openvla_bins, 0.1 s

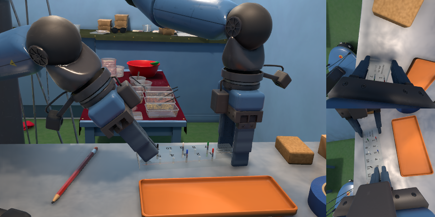R -27 69 542, 57 73 37, 18 33 -93, 8. L 128 77 596, -5 95 32, 18 33 -93, 60. Camera 276, 4 -95 -32

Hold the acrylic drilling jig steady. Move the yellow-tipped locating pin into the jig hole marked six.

128 128 128 128 128 128 41 128 128 128 128 128 128 135
